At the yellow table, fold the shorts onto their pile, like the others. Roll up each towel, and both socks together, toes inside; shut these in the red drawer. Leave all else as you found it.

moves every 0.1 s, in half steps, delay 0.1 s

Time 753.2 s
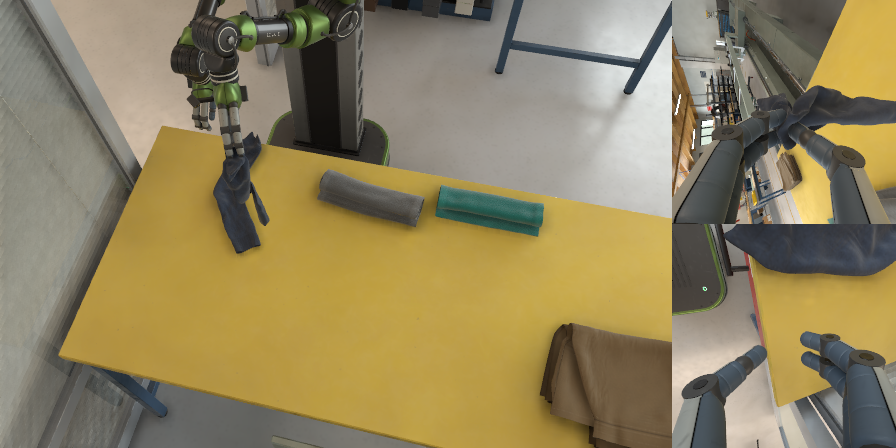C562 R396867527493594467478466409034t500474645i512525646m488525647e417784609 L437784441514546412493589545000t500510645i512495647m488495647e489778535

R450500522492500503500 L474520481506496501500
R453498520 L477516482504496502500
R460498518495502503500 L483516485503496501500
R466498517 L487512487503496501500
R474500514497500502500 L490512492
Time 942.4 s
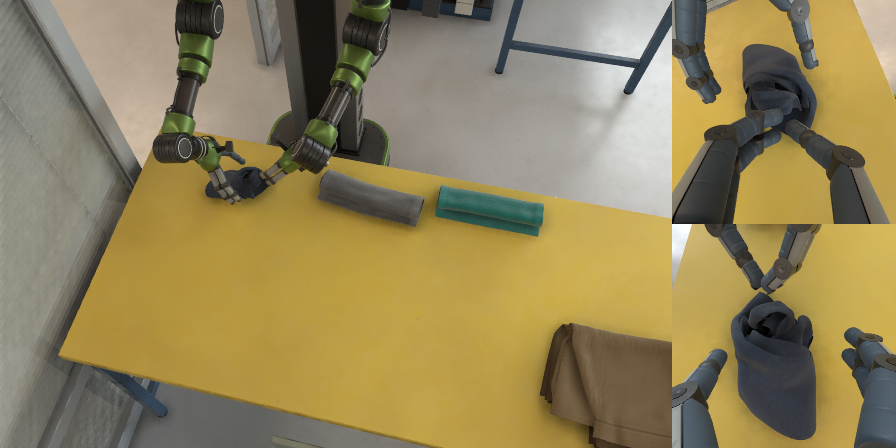C562 R421873480553584485496485401120t500431645i512569647m488568646e405795552 L442871483431572501536533587003t500510646i512490646m488491647e509799542

R505514504505498504500 L495512503
R504514502505498504500 L495510503
R502514503 L495510503
R502512503504500502500 L497510502
R502510503504500502500 L498508501
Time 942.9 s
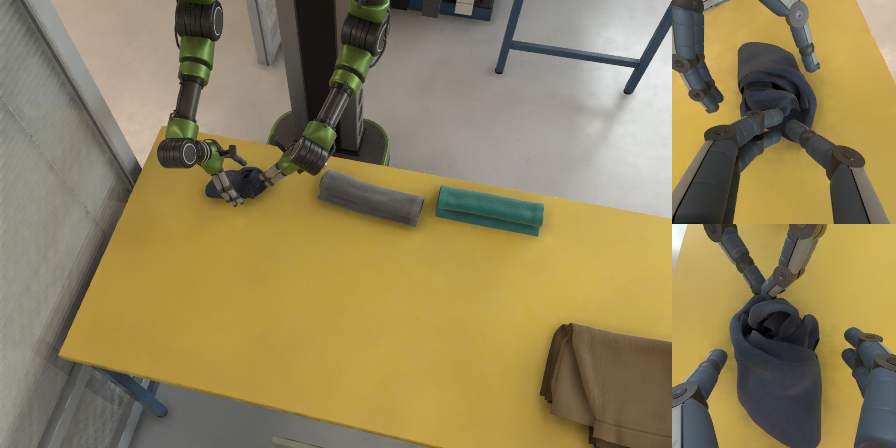C562 R422876481551585489498488401120t500431645i512569647m488568646e405794549 L441874483431572501537534587003t500510646i512490646m488491647e509799541

R503508501504500502500 L499506503
R503506501 L499506503
R501504502
hold
hold
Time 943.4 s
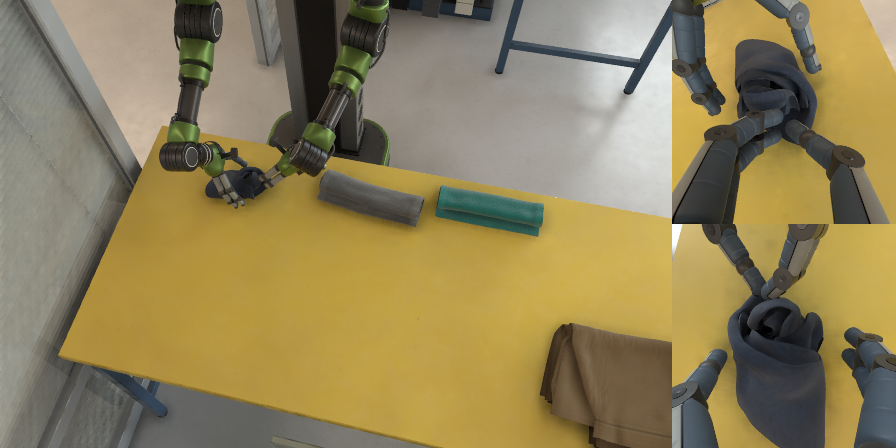C562 R422878481550586491498490400120t500431645i512569647m488568646e405793547 L440876483431572501537534587003t500510646i512490646m488491647e508799540

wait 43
L498502501
L497506502
L494508502
L494510502
L494510502
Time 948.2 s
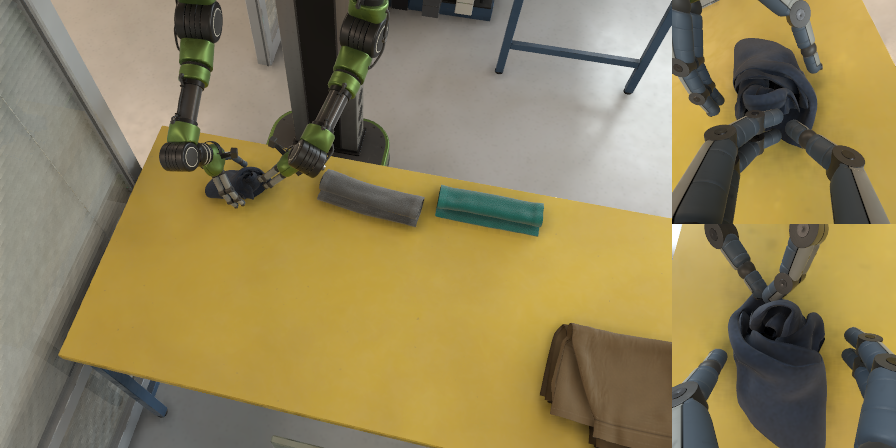C562 R422878481550586491498490400120t500431645i512569647m488568646e405793547 L440877483431572501537534587003t500510646i512490646m488491647e508798540

L496508500
L496508500
L496508500499500498500
hold
hold
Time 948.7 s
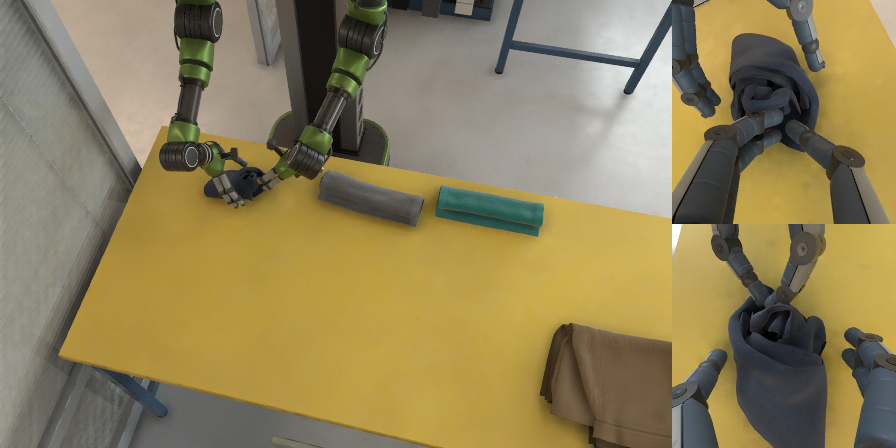C562 R422878481550586491498490400120t500431645i512569647m488568646e405793547 L439879483431572501537534586003t500510646i512490646m488491647e507798538

hold
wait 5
L499502503
hold
L499504503
L501504502
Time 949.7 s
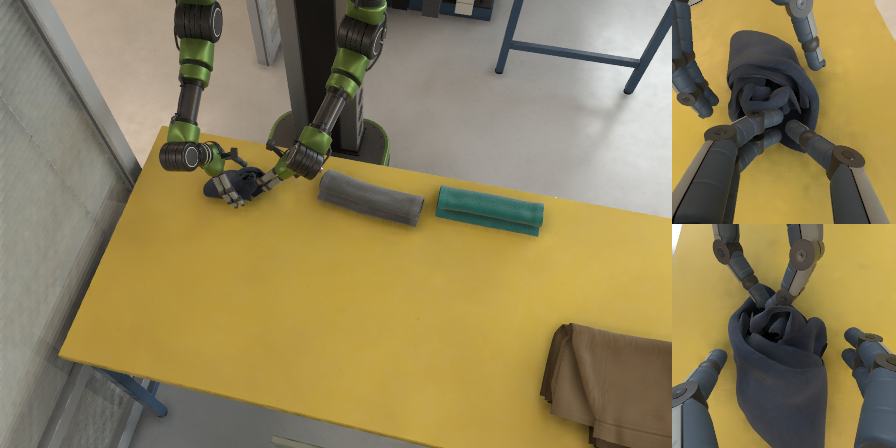C562 R422878481550586491498490400120t500431645i512569647m488568646e405793547 L438879483431572501537534586003t500510646i512490646m488491647e507798538

L501504502501500502500
L501504502
L501504502
L501506502
L499506503
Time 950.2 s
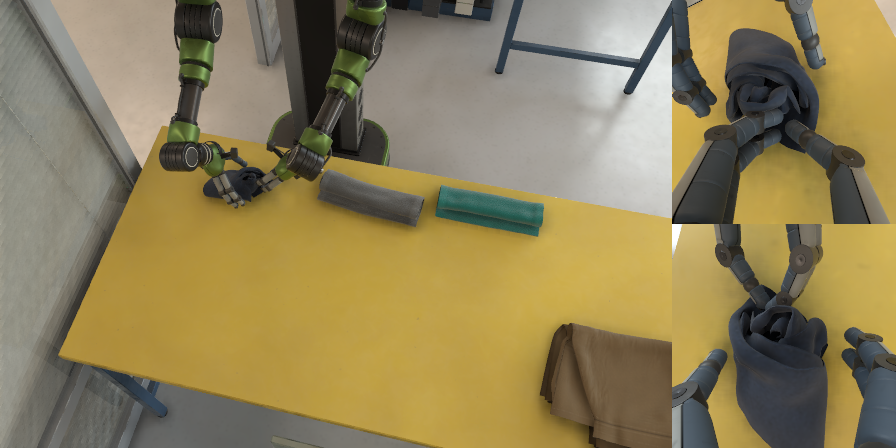C562 R422878481550586491498490400120t500431645i512569647m488568646e405793547 L438880483430572501537534587002t500510646i512490646m488491647e506798537

L501498502t500501500
hold
hold
Lt500501500
hold
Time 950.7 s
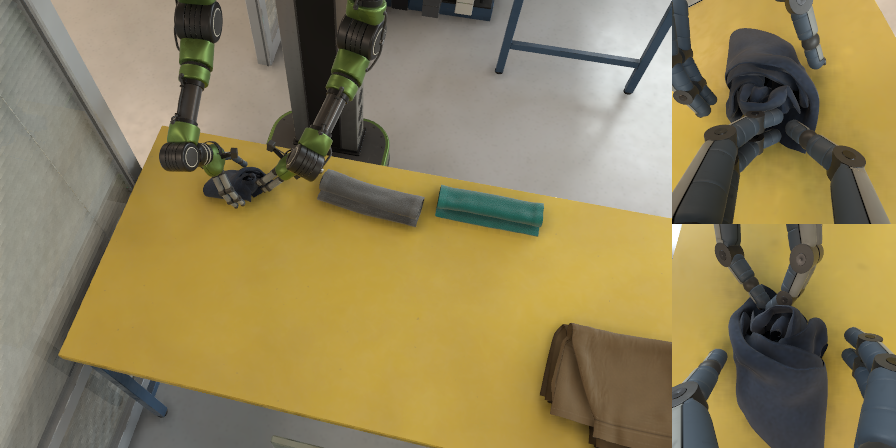C562 R422878481550586491498490400120t500431645i512569647m488568646e405793547 L438880483430572501537534587003t500510645i512490646m488490647e506798537

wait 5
R500498504 L501502502
Lm500501499
R502498506 L502502499
R502498506503500501500
L503502498
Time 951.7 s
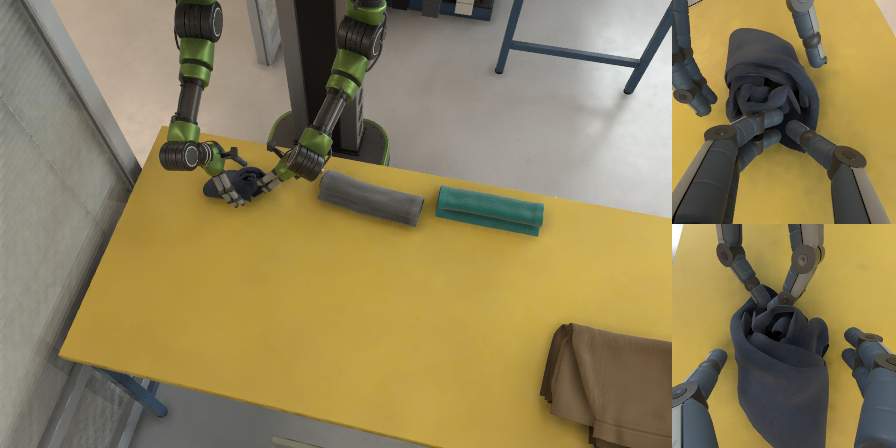C562 R422878481550586491498490400120t500431645i512569647m488568646e405793547 L438880483430572501537534587003t500510645i512490646m488491646e506798537

L504502495
R503500501 L506502491497500499500
R504500502 L509502487497498499500t500501501m500500501
L509502485
R504498502 L510502482497498499500
